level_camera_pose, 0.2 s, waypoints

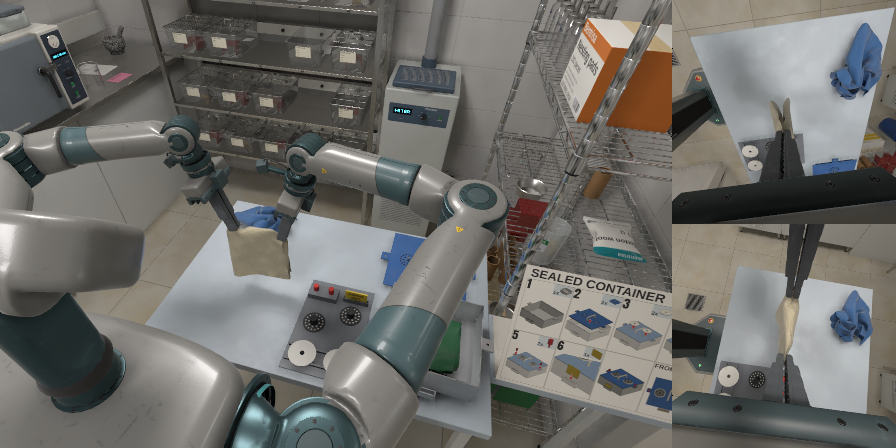R -121 663 683, -27 96 9, 26 -1 97, 4. L -253 664 717, 29 96 -6, 25 -2 97, 2. Base. Camera 912, 1 68 74, 100 -2 0
R470666421473596509526499597004 L437666429529596494525498597002 B500500500

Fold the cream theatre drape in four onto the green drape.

R483662420474596511526496597004 L450663428529596497525495597003
